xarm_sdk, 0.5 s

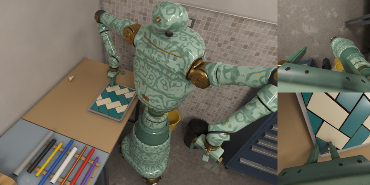R 99 -375 836, 10 5 -99, 89 43 11, 33. L 212 441 997, 0 0 -100, -1 -100 0, 110. Base. Camera 771 495 1808, -54 -48 -69, -72 69 8
right.set_servo_cartesian([99.0, -375.1, 835.8, 173.5, 0.0, 115.8])
right.set_gripper_position(252)
left.set_servo_cartesian([212.1, 441.0, 996.9, 179.9, -0.1, -0.3])
left.set_gripper_position(850)
base.move(0.0, 0.0, 0.0)

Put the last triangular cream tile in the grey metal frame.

right.set_servo_cartesian([99.6, -375.4, 845.2, 173.5, 0.0, 115.6])
right.set_gripper_position(368)
left.set_servo_cartesian([212.3, 441.0, 996.9, 179.9, -0.1, -0.3])
